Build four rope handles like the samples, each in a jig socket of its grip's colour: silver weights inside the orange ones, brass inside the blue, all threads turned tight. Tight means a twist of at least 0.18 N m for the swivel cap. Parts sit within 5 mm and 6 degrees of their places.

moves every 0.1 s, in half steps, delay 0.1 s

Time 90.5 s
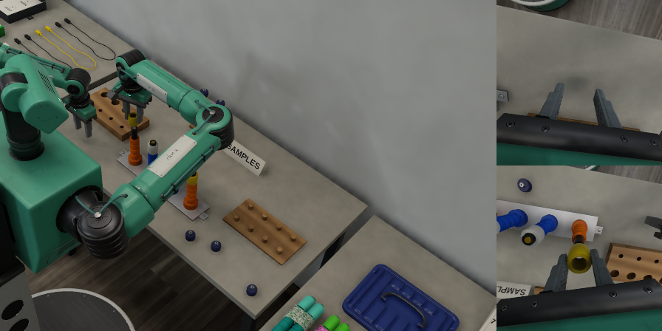C545 R444820610501600499407501537034e508762542 L397860631500600500424500565046e306783634

hold
R499498498
hold
L500498498
R503500497
R503500495 L503498497
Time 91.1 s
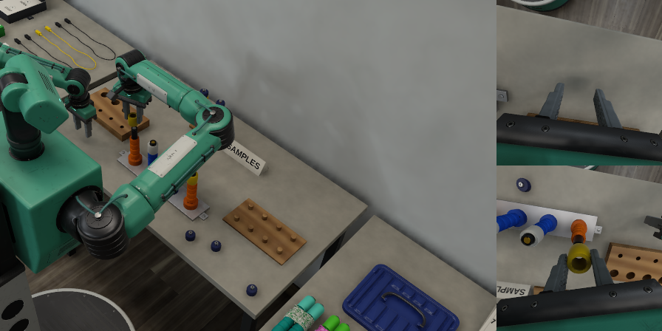C545 R444820610501600500407501537034e508762542 L396860631500600500424500565046e306783634

hold
hold
hold
R500504498500500502500
R500512498498502501500
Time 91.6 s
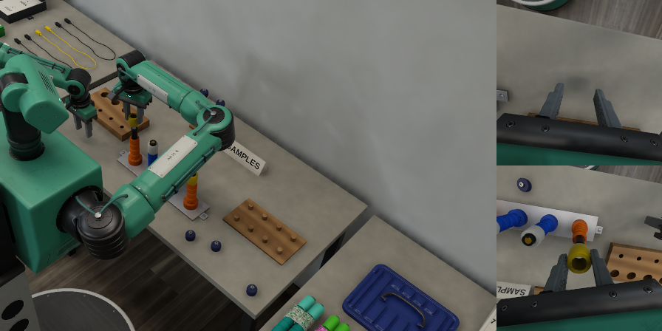C545 R444821610501600500407501537034e509762542 L397860631500600500424500565046e307783634

R500518498498508501500
R500518498500514502500e500504502
R501520496500518500500
R501522496500520500500
R499530496500520500500
